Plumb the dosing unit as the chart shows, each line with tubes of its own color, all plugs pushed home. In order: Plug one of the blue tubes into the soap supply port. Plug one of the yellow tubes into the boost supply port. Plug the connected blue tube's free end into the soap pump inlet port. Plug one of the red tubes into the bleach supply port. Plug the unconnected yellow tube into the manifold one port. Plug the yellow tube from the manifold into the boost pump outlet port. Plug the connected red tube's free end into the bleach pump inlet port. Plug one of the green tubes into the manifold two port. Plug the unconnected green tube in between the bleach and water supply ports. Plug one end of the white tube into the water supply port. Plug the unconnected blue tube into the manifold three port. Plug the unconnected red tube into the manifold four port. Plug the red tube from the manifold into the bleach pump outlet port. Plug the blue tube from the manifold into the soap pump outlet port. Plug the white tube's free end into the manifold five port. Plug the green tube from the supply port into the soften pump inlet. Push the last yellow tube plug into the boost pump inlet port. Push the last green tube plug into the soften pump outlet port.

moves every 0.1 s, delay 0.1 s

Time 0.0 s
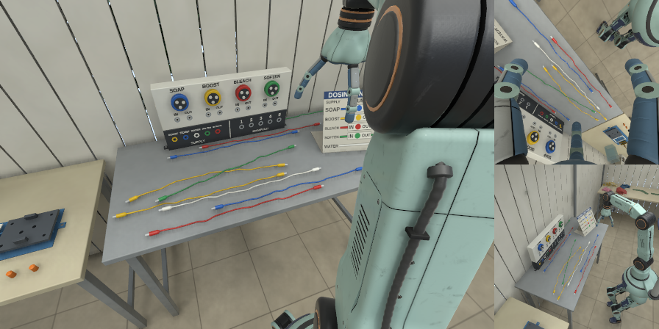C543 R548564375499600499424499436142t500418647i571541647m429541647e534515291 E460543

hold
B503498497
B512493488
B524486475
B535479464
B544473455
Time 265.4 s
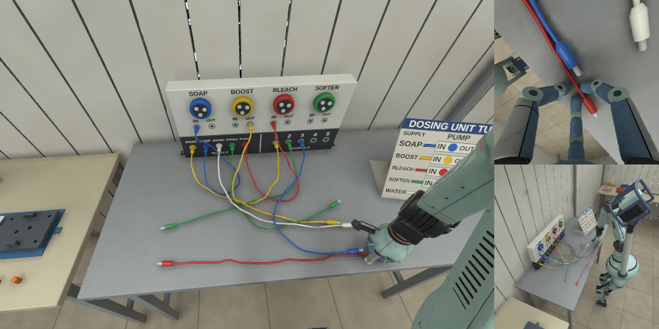C549 R590668307500600500583500556014t500485646i513507646m487507646e571524285 E494549

R502508501t500504500i496498500m504499500
Rt500504500i496498500m504498500
R502508501t500504500i496499500
Rt500505500i495498500m505498500
R502507501
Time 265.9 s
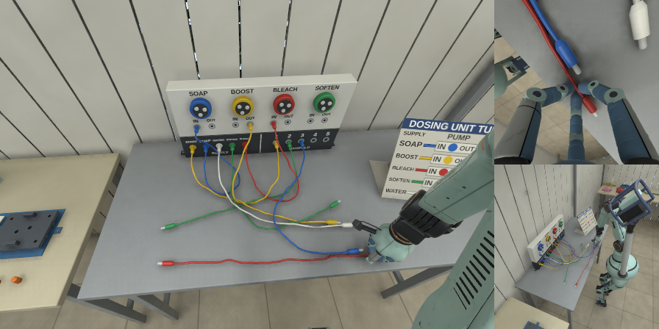C549 R591668307499600500583500556008t500487647i511505647m489505647e571524285 E494549

R502505501t500501499i499501499m506498499
R502501500m507497499
R501495500
R500488500m506497499
R500484500
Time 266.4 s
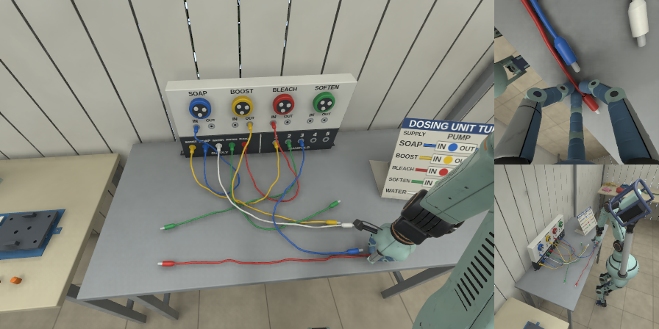C549 R591667307500600500583500556007t500487647i513506647m493504648e570523283 E494549

R500489500t500505498i491497496m509495495
Rt500510495i485493492m514492490
Rt500513494i480491489m518490487
Rt500511494
hold
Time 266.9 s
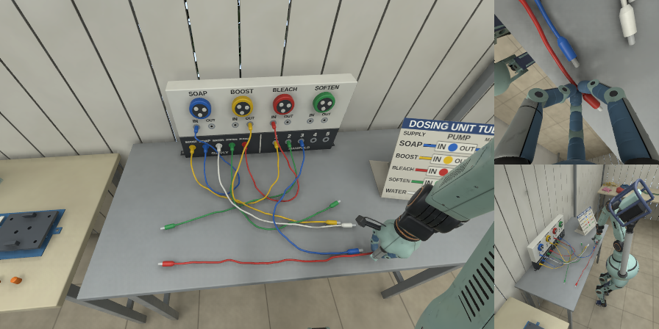C549 R591663307500600500583500556002t500491645i512504647m496501647e568520279 E494549

R500492500
R501481500
R502468501500497500500
R503458502500492500500
R502454507500488499500
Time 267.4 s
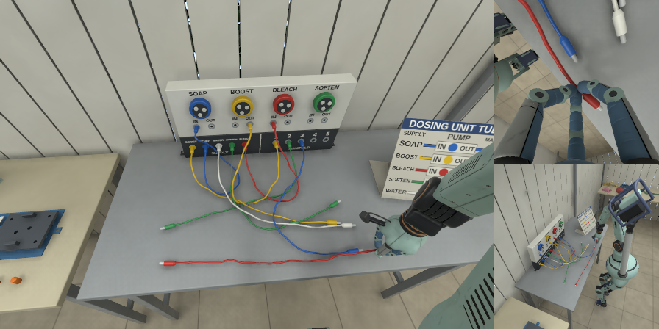C549 R591655308500600500582500557001t500492645i512503647m495501647e564517273 E494549

R501453515500485499500
R497463528500482499500
R492481539500481499500
R489495545500481500500
R488503544500481500500
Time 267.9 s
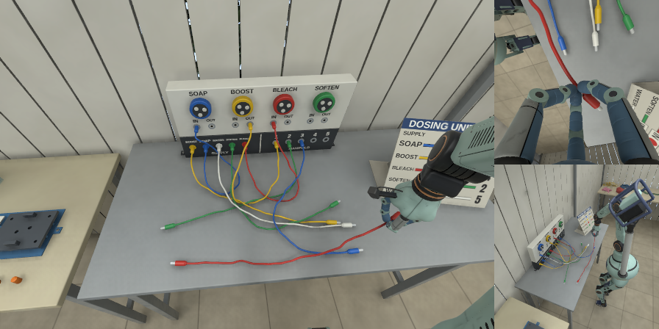C549 R590634319501600501562498579001t500492645i512503647m495501647e557513264 E494549

R487507542501481499500
R487508540501481499500
R487508540501481500500
R488508540502481500500
R489508540502481500500
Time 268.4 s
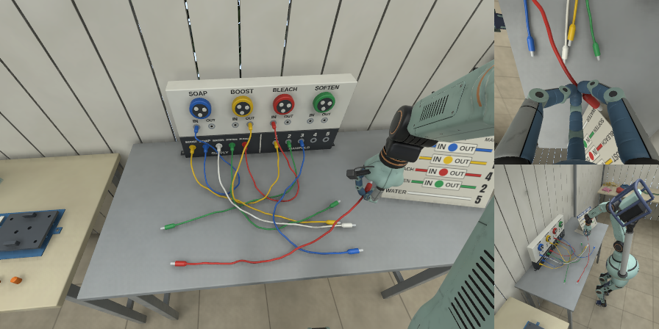C549 R583637342502600502530498595001t500492645i511504647m495501647e559518278 E494549

R488508540501481500500
R487508541501481500500
R487509542502481500500
R487510543502482500500
R487511545502482500500
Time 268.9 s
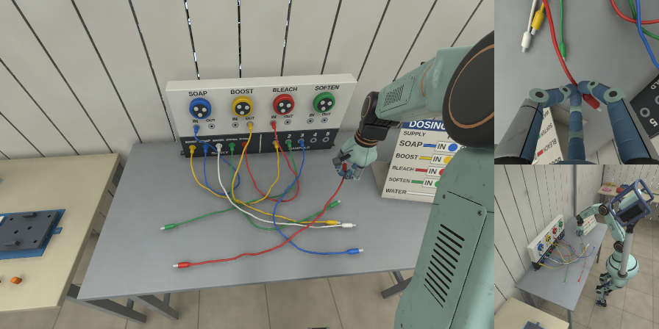C549 R577641362501600504498497600001t500492645i511504647m495501647e559528293 E494549

R487514548502482500500
R487517550502483500500
R490519544502487500500
R493519537501491500500
R496517528501495500500
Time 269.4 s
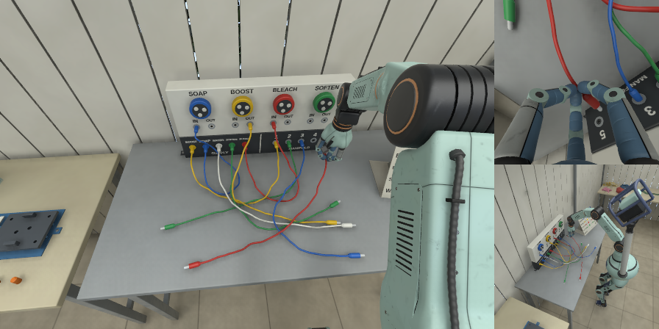C549 R569650390499600506464494593001t500492645i511504647m495501647e559545311 E494549

R498515521
R499510512
hold
hold
R500499500
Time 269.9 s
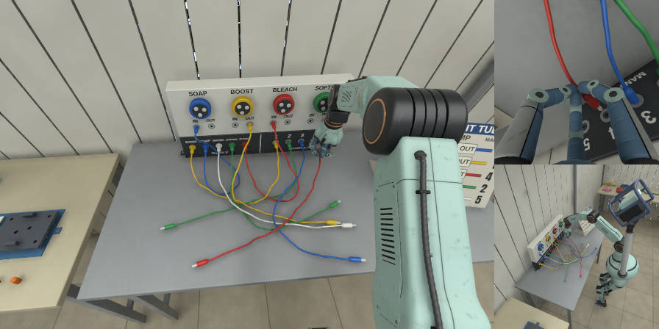C549 R568657399499600506459494591001t500492645i511504647m495501647e559555318 E494549

hold
hold
R499500502
R498498505501501500500
R498498508
